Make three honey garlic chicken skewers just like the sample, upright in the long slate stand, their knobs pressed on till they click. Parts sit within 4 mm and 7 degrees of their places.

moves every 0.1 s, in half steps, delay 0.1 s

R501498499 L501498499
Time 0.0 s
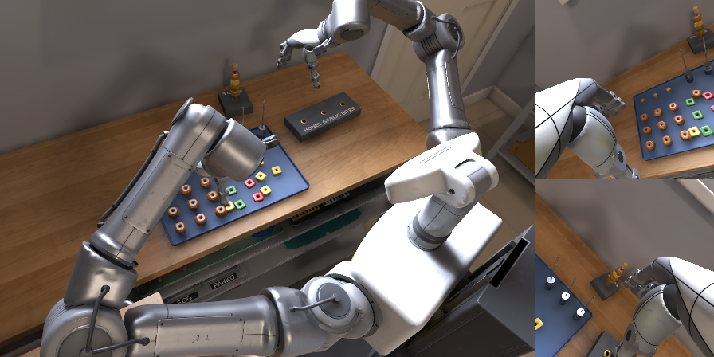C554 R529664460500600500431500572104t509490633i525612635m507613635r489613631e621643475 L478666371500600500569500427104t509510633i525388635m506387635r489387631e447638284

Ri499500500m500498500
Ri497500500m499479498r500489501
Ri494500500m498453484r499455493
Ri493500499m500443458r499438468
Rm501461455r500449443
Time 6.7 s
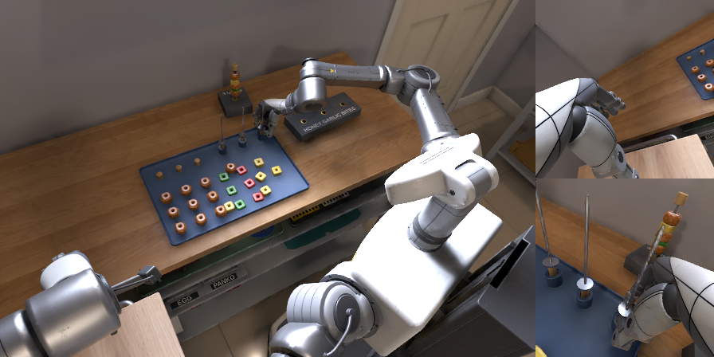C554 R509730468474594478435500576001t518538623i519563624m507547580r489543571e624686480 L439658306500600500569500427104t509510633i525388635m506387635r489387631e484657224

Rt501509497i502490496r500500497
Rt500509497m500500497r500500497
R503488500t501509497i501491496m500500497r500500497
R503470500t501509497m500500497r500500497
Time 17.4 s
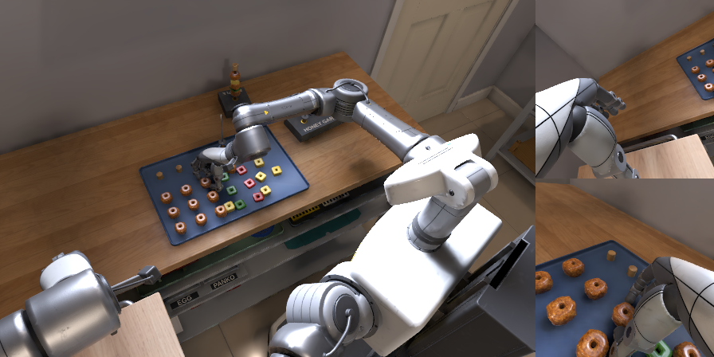C554 R468736419479594473421500562021t515524622i517577623m507547580r489543571e571691466 L438658306500600500569500427104t509510633i525388635m506387635r489387631e484657224

Rt501504500i501495500
Rt500504500i500495500
Rt500500501i499500500
Rt500503500i500498499m500500499r500501499
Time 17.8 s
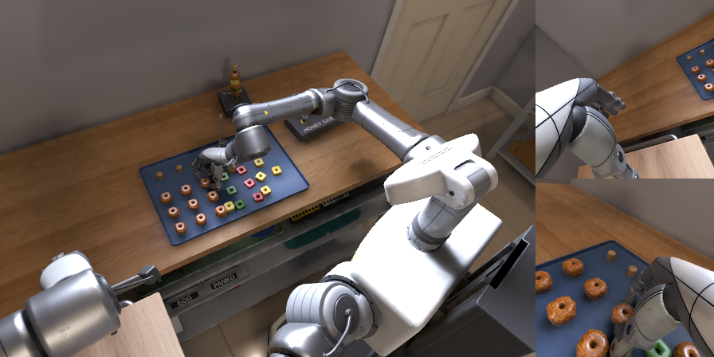C554 R468736419479594473421500562014t516528622i518571624m507547580r489543571e571691466 L438658306500600500569500427104t509510633i525388635m506387635r489387631e484657224

Rt500504499i500497498m500500496r500500497
R501496499t500505499i501495499r500500497
R501478499t500504499m500500497r500500497
R504458502t500504499m500500497r500500497
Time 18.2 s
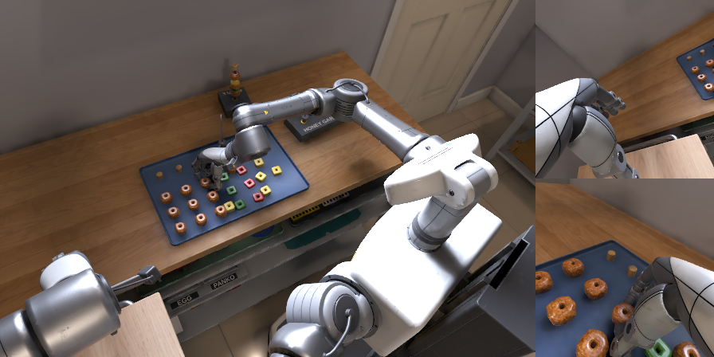C554 R468735419479594473421500562014t516529622i518571623m507547577r489543568e571690466 L438658306500600500569500427104t509510633i525388635m506387635r489387631e484657224

R515442508t500504499m500500497r500500497
R528438516500502500500t500504499m500500497r500501498
R545436526
R562442539499504499500t500504499m500501499r500501499
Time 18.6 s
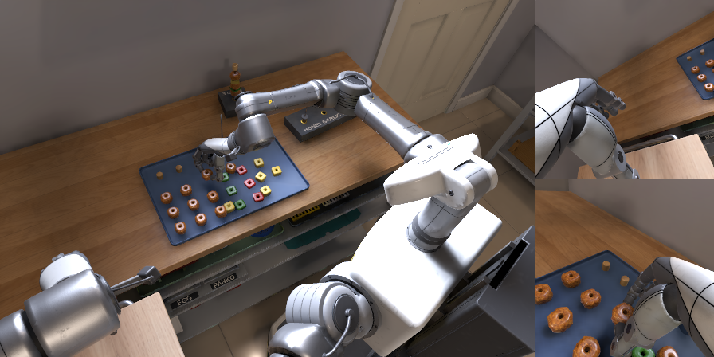C554 R470725420479594474422500562013t516529622i518571624m507547573r489544565e573684468 L438658306500600500569500427104t509510633i525388635m506387635r489387631e484657224

R574448546499504499500e569480532
R581452548500504500500
R584454551500506500500
R584454551499506499500
